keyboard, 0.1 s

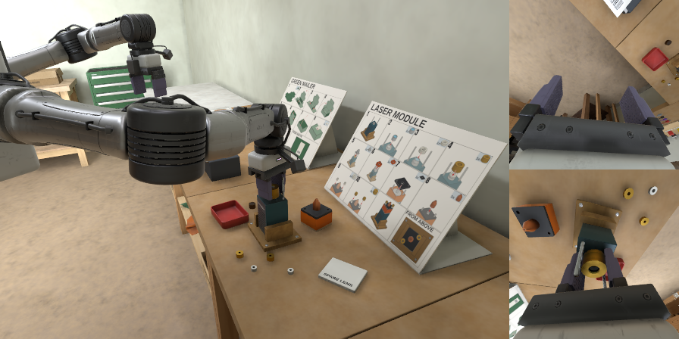R 19 368 707, 0 100 0, -72 0 -70, 34. L -324 165 998, 0 100 0, 77 0 -63, 94. Base. Camera 495, -2 40 91, 100 6 0

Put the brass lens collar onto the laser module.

R> e5 z10
